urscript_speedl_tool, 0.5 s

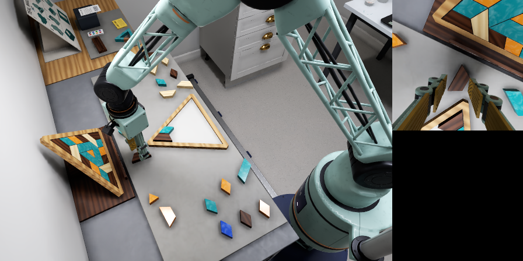R -225 846 519, 0 100 0, -70 0 72, 50. Base. Camera 926, -1 81 58, 100 1 0

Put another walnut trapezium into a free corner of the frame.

speedl(in_tool([-0.004, 0.012, 0.006, 0.00, 0.01, 0.67]), a=5)
rq_move(183)
set_base([0.000, 0.000, 0.000])
